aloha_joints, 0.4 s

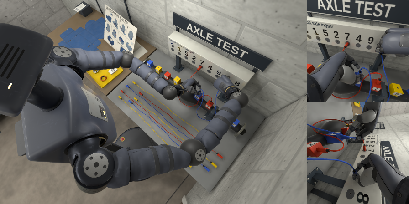R joints 60 17 -57 43 106 -52 -128, 725 -73 230, 66 26 -71, -36 93 1, 1, tips 18 35 123, 17 57 125, 7 45 62, -10 43 56, -22 42 51. L joints 49 13 -82 87 -6 -78 141, 603 -26 197, 52 -43 -74, -68 -73 -6, 8, tips 16 -30 125, 15 -64 125, 7 -42 71, -10 -40 64, -22 -39 58. Torso joints 914. Base. Camera 270 -334 1027, 7 42 -91, 88 -46 -14
[0.849, 0.224, -1.426, 1.511, -0.110, -1.366, 2.467, 0.09, 0.016, -0.030, 0.125, 0.015, -0.064, 0.125, 0.007, -0.042, 0.071, -0.010, -0.040, 0.064, -0.022, -0.039, 0.058, 1.044, 0.298, -0.996, 0.754, 1.850, -0.916, -2.239, 0.01, 0.018, 0.035, 0.123, 0.017, 0.057, 0.125, 0.007, 0.045, 0.062, -0.010, 0.043, 0.056, -0.022, 0.042, 0.051, 0.914, 0.000, 0.000, 0.000]

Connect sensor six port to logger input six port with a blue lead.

[0.850, 0.222, -1.423, 1.490, -0.106, -1.347, 2.464, 0.09, 0.015, -0.030, 0.124, 0.015, -0.064, 0.125, 0.006, -0.043, 0.074, -0.010, -0.040, 0.066, -0.021, -0.039, 0.060, 1.057, 0.267, -0.988, 0.692, 1.859, -0.920, -2.275, 0.00, 0.018, 0.062, 0.111, 0.021, 0.030, 0.111, 0.007, 0.045, 0.062, -0.010, 0.043, 0.055, -0.021, 0.042, 0.051, 0.914, 0.000, 0.000, 0.000]
